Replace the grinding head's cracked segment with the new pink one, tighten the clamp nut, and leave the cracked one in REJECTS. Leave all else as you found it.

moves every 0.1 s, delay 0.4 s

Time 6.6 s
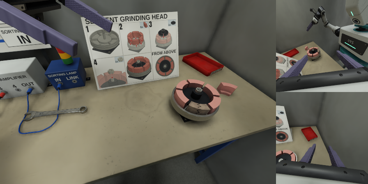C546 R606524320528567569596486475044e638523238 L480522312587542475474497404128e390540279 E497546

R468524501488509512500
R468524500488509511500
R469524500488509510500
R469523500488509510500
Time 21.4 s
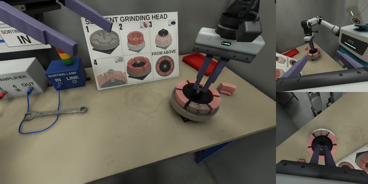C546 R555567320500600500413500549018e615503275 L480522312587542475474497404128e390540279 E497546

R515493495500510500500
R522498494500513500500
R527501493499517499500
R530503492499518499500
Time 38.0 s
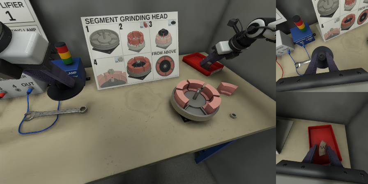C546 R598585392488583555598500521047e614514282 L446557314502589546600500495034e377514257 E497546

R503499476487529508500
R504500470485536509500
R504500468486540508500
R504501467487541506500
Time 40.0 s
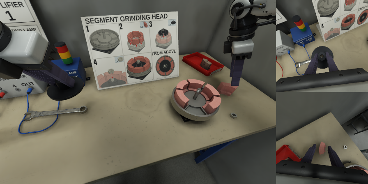C546 R604577342534593483455500411053e602498283 L446557314502589546600500495034e377513257 E497546

R500525500
R500518500
R500509500
R500503500
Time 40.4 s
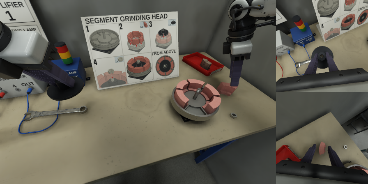C546 R604578342534593483455500411053e602499284 L446556314502589546600500495034e377513257 E497546

hold
R500500499500500501460
R500500500500500501460
R500499500500500500460
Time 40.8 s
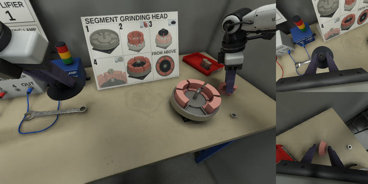C546 R604588342534592483455500411053e602502285 L446557314502589546600500495034e377513257 E497546

hold
R500500500500500500460
R500500500500500500471
hold
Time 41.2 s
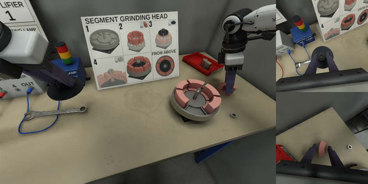C546 R604588342533593483455499411053e602502285 L446557314502589546600500495034e377513257 E497546

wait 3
R494491495500489500500
R487481491500477500500e512486482
R484475488500472500500e520491478
R484475488500471500500e519493478
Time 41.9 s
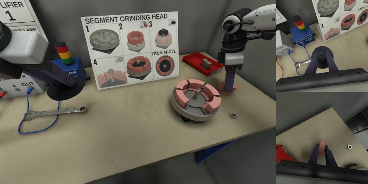C546 R603588342533593483455500411025e602502285 L446557314502589546600500495034e377513257 E497546

R484475489500471501500e515491478
R483475488499471500500e513491478
R484476488499471500500
R484478488499471500500
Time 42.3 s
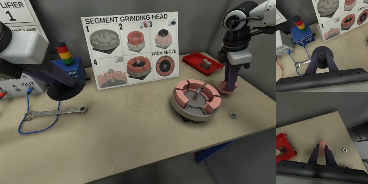C546 R599581339537593493482500402025e607498279 L446557314502589546600500495034e377514257 E497546

R484481488499471500500
R483483489500471500500
R483486489500471501500
R483489488499471501500
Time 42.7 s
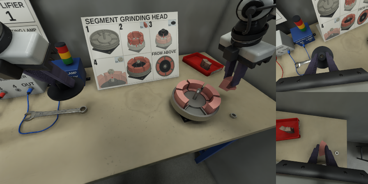C546 R591570334536593511528500404025e614495269 L446557314502589546600500495034e377514257 E497546

R483492488499470500500
R484494488500470500500
R484494489500471500500
R483495489500471500500
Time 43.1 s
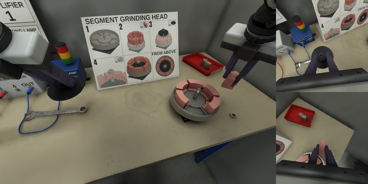C546 R584563329528593526567500426025e620495260 L446557314502589546600500495034e377514257 E497546

R483496488499471500500
R484496488500471501500
R484497489500470501500
R484497489500470500500e508517496
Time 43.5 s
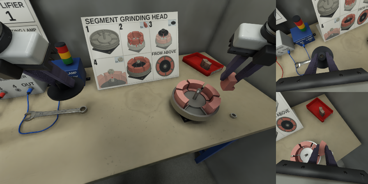C546 R577560324514593535593500464025e626499253 L446557314502589546600500495034e377514257 E497546

R483497488500471500500
R483498488499471500500
R483499488500470500500
R484499489500470500500
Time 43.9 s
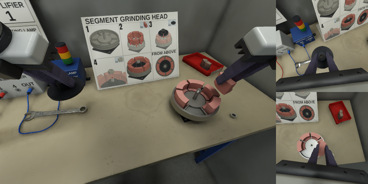C546 R569558319497593538600500509025e631506248 L446557314502589546600500495034e377514257 E497546

R484500488500470500500
R483501488500471500500
R484503489500472500500
R486505490500473500500
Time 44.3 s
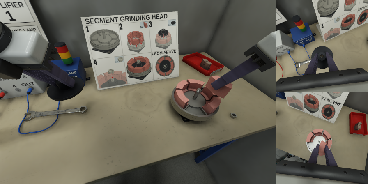C546 R562557313481593532586500552025e633511247 L446557314502589546600500495034e377514257 E497546

R488508492500478501500e499504508
R491509494500484501500
R494508495500489500500
R496506496500492500500
